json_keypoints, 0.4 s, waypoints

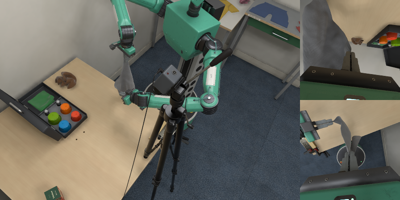R 561 2 394, -1 -1 -100, 13 -99 1, 2. L 650 95 212, 19 -83 -52, 98 22 0, 2. Base. Camera 1129 855 1418, -41 -42 -81, -81 58 11
{"right": {"points": [562.0, 2.6, 514.0, 559.7, 12.7, 393.9, 562.7, -9.0, 394.0]}, "left": {"points": [627.1, 195.2, 274.8, 660.4, 97.7, 212.3, 639.1, 92.9, 212.3]}, "base": [0.0, 0.0, 0.000]}

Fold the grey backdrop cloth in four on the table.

{"right": {"points": [547.3, -5.7, 502.9, 544.8, 3.3, 382.9, 548.0, -16.5, 383.0]}, "left": {"points": [638.9, 182.7, 307.6, 672.6, 97.5, 229.5, 652.7, 95.3, 226.0]}, "base": [-0.1, 0.2, 0.000]}
